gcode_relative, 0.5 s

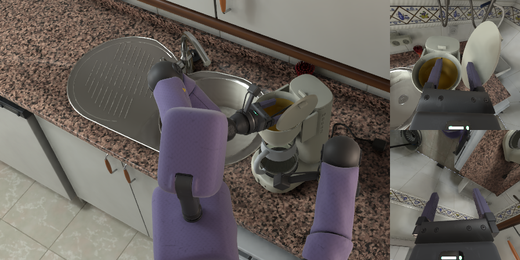R 278 2 642, 0 0 -100, 0 100 0, 68. L 253 443 404, 86 45 -26, 46 -89 -1, 48. Camera 75 -519 1625, -3 60 -80, 99 -8 -10

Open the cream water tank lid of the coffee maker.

T1 G91 G1 X-0.8 Y0.0 Z0.1
T2 G91 G1 X13.8 Y44.6 Z-14.4 A0.0 B0.0 C0.0 S48.3
